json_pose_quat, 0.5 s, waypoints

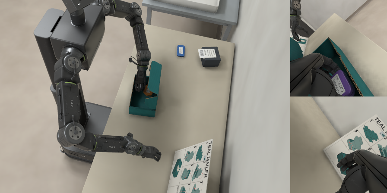R 519 -361 902, 14 -3 -99, 94 33 12, 62, tips 12 2 105, 18 77 105, 3 77 105, -10 77 102, -23 75 92. L 338 81 863, 0 0 -100, -12 99 0, 51, tips 12 -7 104, 18 -71 106, 4 -71 105, -10 -69 102, -23 -68 92. Base. Camera 548 -941 2373, -8 53 -84, 97 24 6
{"right": {"position": [0.519, -0.361, 0.902], "rotation": [0.067, 0.578, 0.813, 0.028], "gripper": 0.062, "thumb": [0.012, 0.002, 0.105], "index": [0.018, 0.077, 0.105], "middle": [0.003, 0.077, 0.105], "ring": [-0.010, 0.077, 0.102], "little": [-0.023, 0.075, 0.092]}, "left": {"position": [0.338, 0.081, 0.863], "rotation": [0.002, 0.062, -0.998, 0.001], "gripper": 0.051, "thumb": [0.012, -0.007, 0.104], "index": [0.018, -0.071, 0.106], "middle": [0.004, -0.071, 0.105], "ring": [-0.010, -0.069, 0.102], "little": [-0.023, -0.068, 0.092]}, "base": [0.000, 0.000, 0.000]}

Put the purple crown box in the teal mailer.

{"right": {"position": [0.520, -0.360, 0.902], "rotation": [0.064, 0.578, 0.813, 0.027], "thumb": [0.013, 0.002, 0.104], "index": [0.018, 0.076, 0.105], "little": [-0.023, 0.078, 0.090]}, "left": {"position": [0.339, 0.081, 0.839], "gripper": 0.036, "thumb": [0.012, -0.027, 0.102], "index": [0.018, -0.060, 0.104], "middle": [0.004, -0.067, 0.105], "ring": [-0.010, -0.064, 0.101]}}
